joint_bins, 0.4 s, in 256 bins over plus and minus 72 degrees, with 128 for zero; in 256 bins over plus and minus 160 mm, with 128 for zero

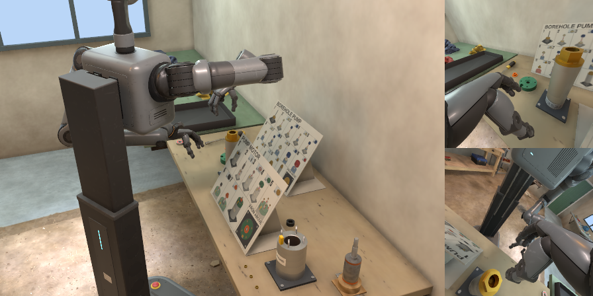R joints 79 53 -88 84 -51 85 67, 456 -83 1126, -1 -1 -100, -88 47 0, 62, tips 17 7 124, 27 86 125, 6 86 124, -13 40 67. L joints -25 16 -44 114 -31 -44 84, 396 36 923, 19 -49 -85, -93 -36 0, 79, tips 17 1 123, 28 -94 125, 6 -94 125, -13 -40 67. Torso joints 834. Base. Camera -847 -1141 1857, 68 56 -48, 63 -78 -2

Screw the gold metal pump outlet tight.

done
